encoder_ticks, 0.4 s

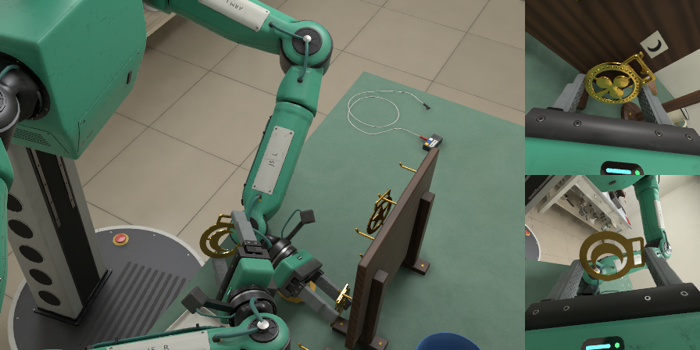R joints 61 59 -66 93 -22 94 -159, 479 -243 257, -56 82 -13, 25 32 92, 87. L joints 78 -3 -119 85 -7 -68 -26, 652 -184 73, 91 -35 -24, -14 -78 61, 74. Torso joints 616. Camera 746 -827 1064, -24 65 -72, 94 33 0
2740,2724,1297,3111,1798,3112,243,87,2936,2019,699,3013,1971,1273,1756,74,616

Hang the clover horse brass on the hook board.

2741,2724,1298,3111,1799,3112,244,76,2993,2039,751,3065,2217,1331,1654,63,615
